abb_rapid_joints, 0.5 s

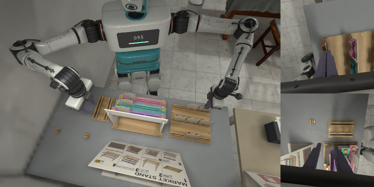R joints 110 57 -93 108 105 -100 -13, 420 -270 1071, -1 -1 -100, -90 43 0, 40. L joints 106 69 -123 104 91 -71 -74, 422 387 880, 0 0 -100, 95 -30 0, 1. Torso joints 389. Base. Camera 723 -49 1730, -47 4 -88, 12 99 -2
T_ROB_R: MoveAbsJ [110.1,56.8,-93.3,108.1,104.9,-99.9,-12.5], vmax, fine, tool0;
T_ROB_R: g_MoveTo 40.0;
T_ROB_L: MoveAbsJ [105.7,69.3,-123.0,104.3,90.8,-71.1,-74.0], vmax, fine, tool0;
T_ROB_L: g_MoveTo 0.9;
Set_torso [388.6];
Set_base [0.0,0.0,0.0];

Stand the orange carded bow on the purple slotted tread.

T_ROB_R: MoveAbsJ [110.1,56.8,-93.3,108.1,104.9,-99.9,-12.6], vmax, fine, tool0;
T_ROB_L: MoveAbsJ [113.8,70.5,-115.9,106.4,96.4,-84.8,-73.4], vmax, fine, tool0;
T_ROB_L: g_MoveTo 0.0;
